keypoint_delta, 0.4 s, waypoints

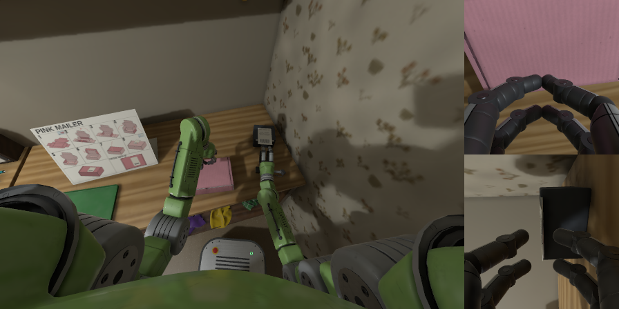R 174 708 478, 7 3 100, 0 100 -3, 24, tips 19 -20 146, 18 20 147, -18 20 147, -18 -20 147. L -113 636 384, 1 98 17, -100 0 5, 0, tips 19 6 146, 18 -7 146, -18 -6 145, -18 7 146. Base. Camera 785, 0 84 54, 100 0 0

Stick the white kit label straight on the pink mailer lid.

R500500501502506499501497499t500500500i500500500m500500500 L501500500499500501499500501t500498499i500504499m500503499r500497498 B500500500
